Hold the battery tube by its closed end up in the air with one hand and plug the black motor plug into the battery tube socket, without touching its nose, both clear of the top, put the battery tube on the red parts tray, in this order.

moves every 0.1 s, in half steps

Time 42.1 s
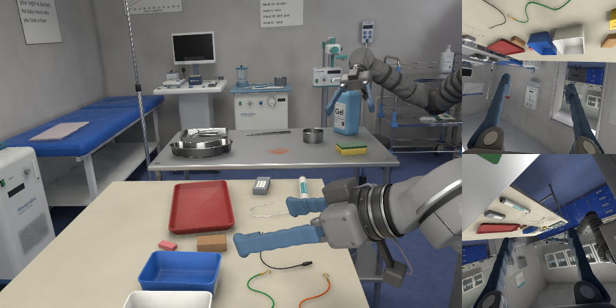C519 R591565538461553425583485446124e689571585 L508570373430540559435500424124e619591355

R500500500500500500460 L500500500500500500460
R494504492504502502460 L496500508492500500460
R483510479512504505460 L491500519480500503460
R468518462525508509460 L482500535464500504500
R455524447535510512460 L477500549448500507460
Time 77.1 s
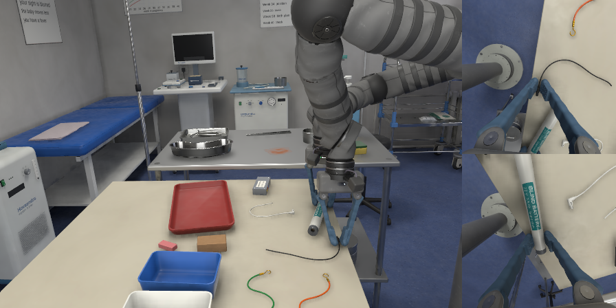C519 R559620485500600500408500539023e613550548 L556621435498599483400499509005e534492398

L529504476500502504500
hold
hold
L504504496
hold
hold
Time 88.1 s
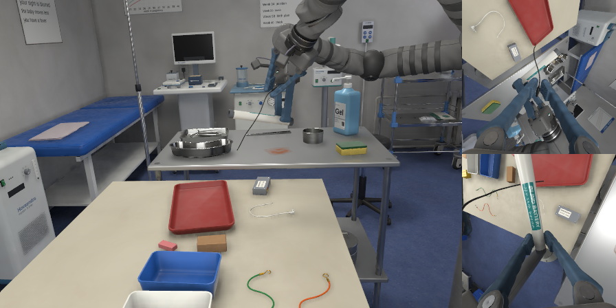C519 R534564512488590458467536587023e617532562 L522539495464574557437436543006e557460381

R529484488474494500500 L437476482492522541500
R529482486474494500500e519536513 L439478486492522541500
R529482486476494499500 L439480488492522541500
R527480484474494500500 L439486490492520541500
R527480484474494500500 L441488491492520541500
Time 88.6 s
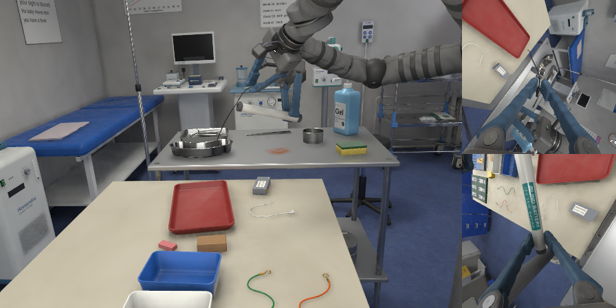C519 R540561508491581442464552578023e621539565 L509535492453565560466424555006e558460378

R529478482474494500500 L448492495494522540500
R529476482476494499500 L456494499494522540500
R529476482476494499500 L464500502494520538500
R527478482478494499500 L472504506494518536500
R523480485480494501500 L482508507494516530500
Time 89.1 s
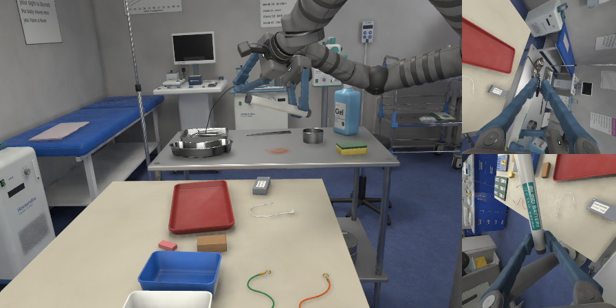C519 R546556505494570429461564566023e624545567 L501534493446553565496421561006e554466375

R517482487484496501500 L490510509495514524500
R512488491488498501500 L496508506497510518500
R508492496 L500504506499506512500
R504494498496498500500
hold
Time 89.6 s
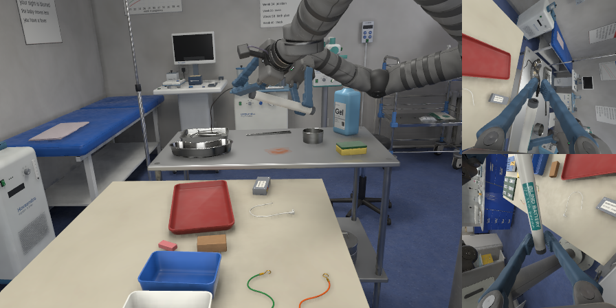C519 R548554503494565424460568561023e625548567 L501536494445549567508422563006e551471375

L500500500
hold
hold
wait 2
L506504502
L510508503
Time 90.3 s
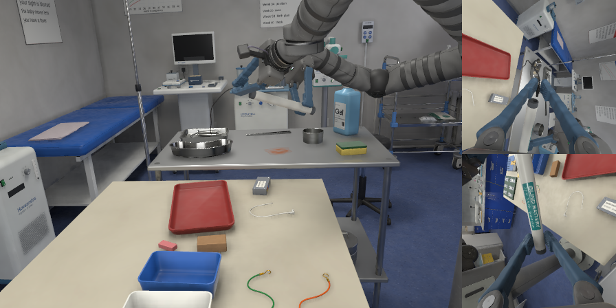C519 R548554503495565424460568561023e625548567 L501536494445549568508422563006e551471375

L512510503
L510508503
L510504501
L510500499
L508498498
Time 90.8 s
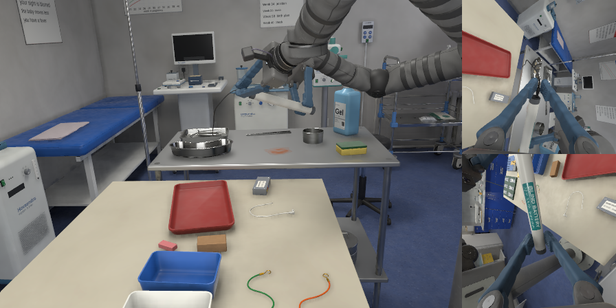C519 R548554503495565424460568561024e625548567 L503537494444548567508422563006e551472375

L508498498
L508500500
R498500500500502500500 L508502502
L508502504
R498500502 L508504504
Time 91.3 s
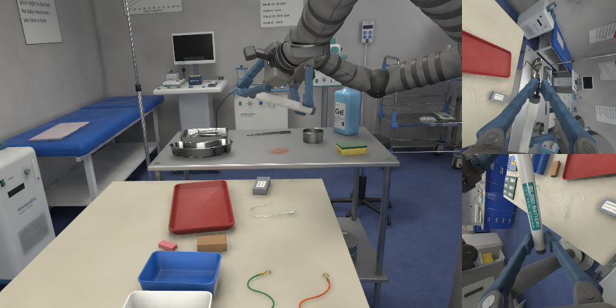C519 R548554503495565424459568561023e626548567 L504537494444548567508422563006e551472375

hold
hold
hold
hold
hold
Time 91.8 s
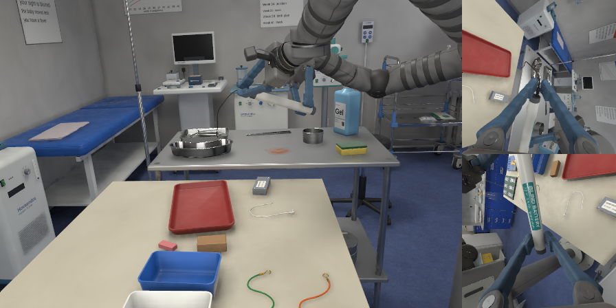C519 R549554503495565424459568561023e626548567 L504537494444548567508422563006e551472375

L506502502498496504500
L506502500500494506500
L508504502500494506500
L510504503
L512504503
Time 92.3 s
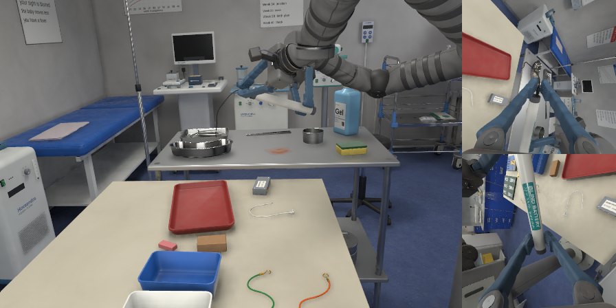C519 R549554503495565424460568561023e626548567 L504537494440546565508422563006e550472376

hold
hold
hold
L504502502
L498500500
hold
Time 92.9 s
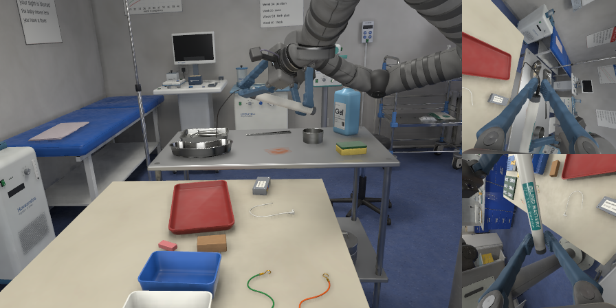C519 R549554503495565424460568561023e626548567 L504537495440546565508422563006e550472376

L498500498
hold
hold
L506502502
L512504505
L514506505
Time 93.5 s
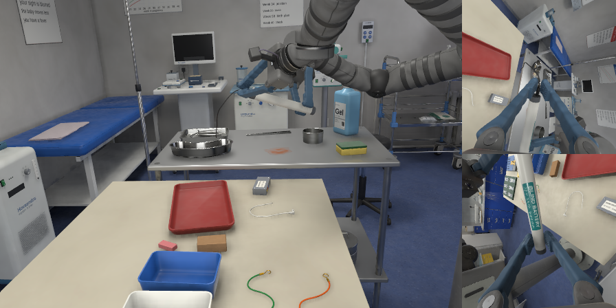C519 R548554503495565424460568561023e626548567 L504537494440546565508423563006e550472376

L516506505
hold
L512504503
L504502502
L498500500
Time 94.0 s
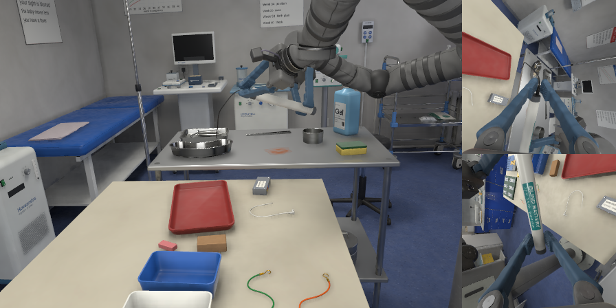C519 R549554503495565424460568561023e626549567 L505537495439546565508423563006e549472377

L498498500
hold
L500500500
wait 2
L502500500500500500510
L500500500500500500503
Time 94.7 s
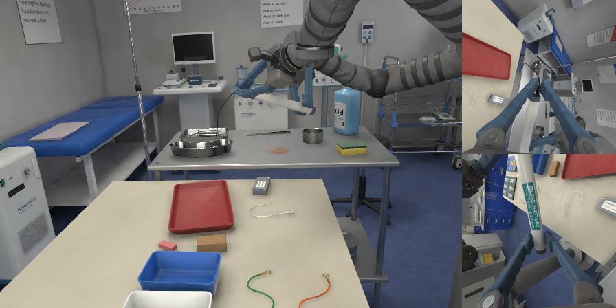C519 R548554503495565424460568561023e626548567 L504537495440546565508423563006e550472376

hold
hold
hold
hold
hold
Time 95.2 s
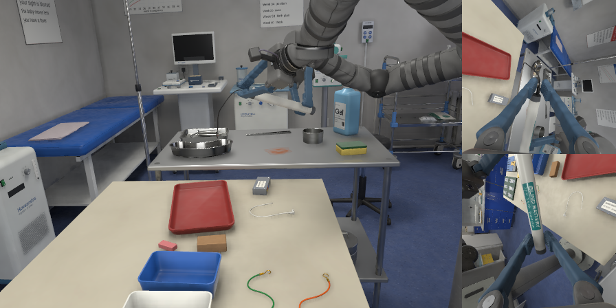C519 R548554503495565424460568561023e625548567 L504537495440546565508423563009e550472376

hold
hold
hold
hold
hold
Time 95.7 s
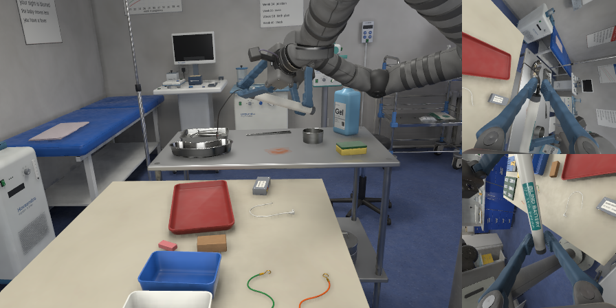C519 R548554503495565424460568561023e625548567 L504537495440546565508423563009e550472376

hold
hold
hold
hold
hold
L496498498
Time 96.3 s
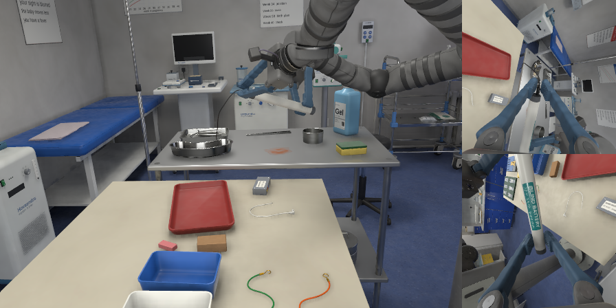C519 R548554503495565424460568561023e625548567 L504537495440546565508423563009e550472376

L492498496
L492496496
L494498498
hold
L498500500
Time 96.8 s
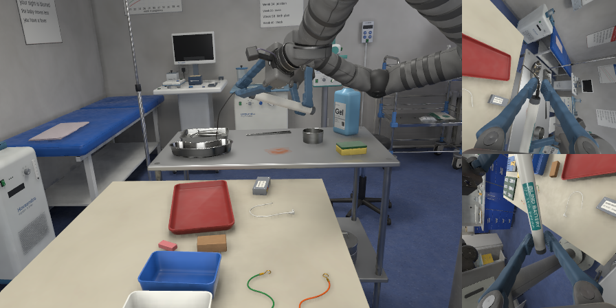C519 R548554503495565424460568561023e625548567 L503537494440546565508423563009e550472376

hold
hold
L500500500500500500491
hold
hold
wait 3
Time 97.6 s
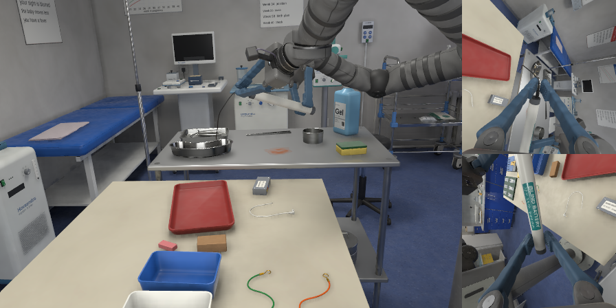C519 R548554503495565424460568561023e625548567 L503537494440546565508423563005e550472376

hold
hold
L502500500
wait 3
L506502502
L510504503
L514506505
L516506505
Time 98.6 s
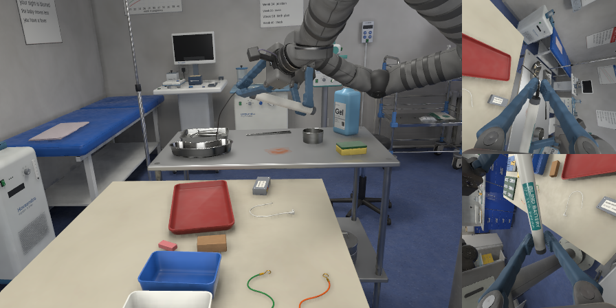C519 R549554503495565424460568561023e626549567 L503537494439546565508422563005e550472376

L518506505
L518506505
L518508507
hold
L514506505
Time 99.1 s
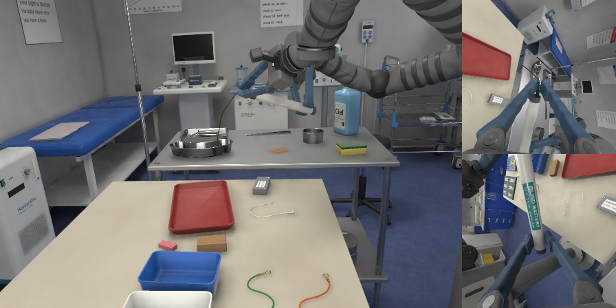C519 R549554504495565424460568561023e626549567 L504538495439546565508422563005e549472377

L514504503
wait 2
L512504503
hold
L508502504
L502500500
L498498498
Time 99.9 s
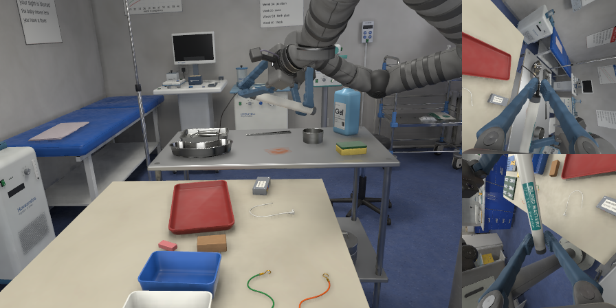C519 R549554504495565424460568561023e626549567 L504537495440546565508423563005e549472377

L496498498
L494498498
hold
L496498498
hold
hold
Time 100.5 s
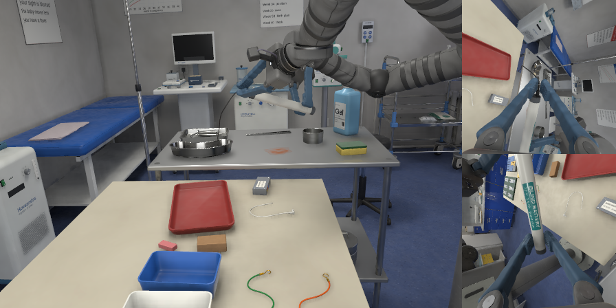C519 R548554503495565424460568561023e625548567 L503537495440546565509423563005e550472376

hold
L498500500500500500540
L498500500500500500540
L498500500500500500540
L498500498500498500540
L500500500500500500540
L500500500500500500517
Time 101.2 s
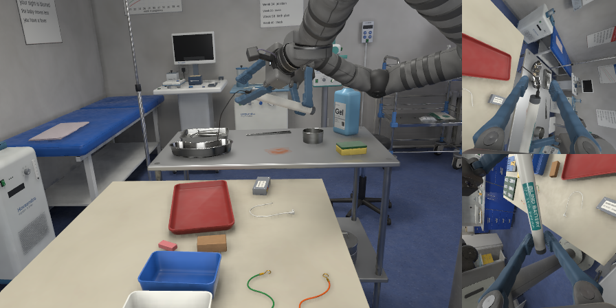C519 R548554503495565424460568561023e625548567 L503537494440547565508423563051e550472376

hold
hold
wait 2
L512504501498504498500
L522508505498508496500
L539514510498514492500
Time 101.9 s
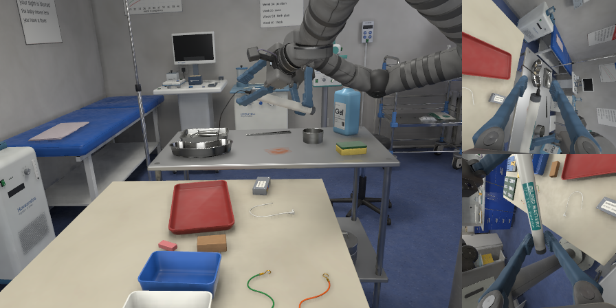C519 R548554503495565424460568561023e625548567 L504537495441547566509423563052e550472376

L549520513495520488500
L559524517495524486500
L563526516493524484500
L555522513495520486500
L539516510495516490500
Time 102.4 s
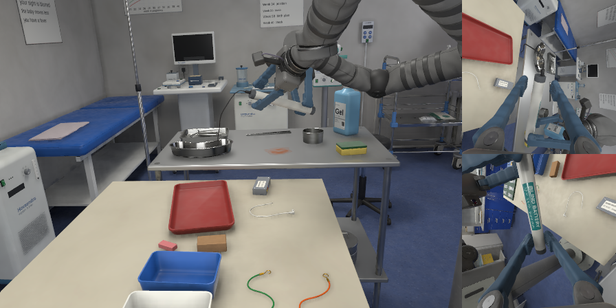C519 R548554503495565424460568561023e625548567 L515542497455554571511424564052e551470376

hold
hold
hold
L502500500
hold
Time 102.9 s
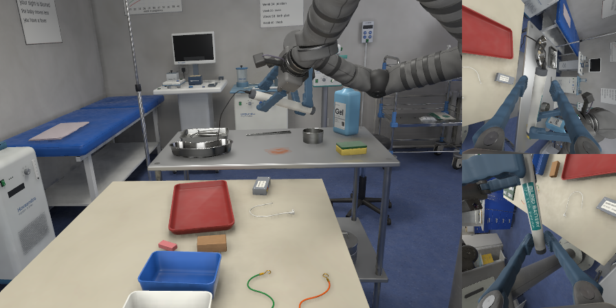C519 R548554503495565424460568561023e625548567 L518543498461556573512425565052e552469376

hold
L500500500500500500460
L500500500500500500460
L500500500500500500460
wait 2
L500500500500500500460
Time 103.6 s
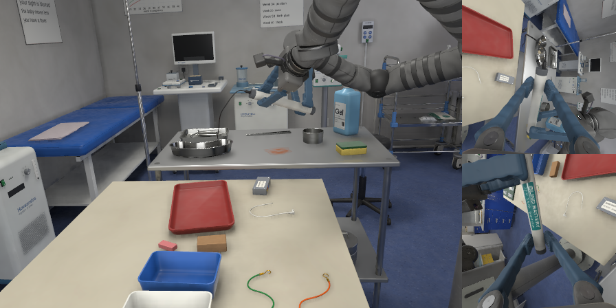C519 R548554503495565424460568561024e625548567 L519543498461556573512425565024e552469376

hold
hold
hold
hold
hold
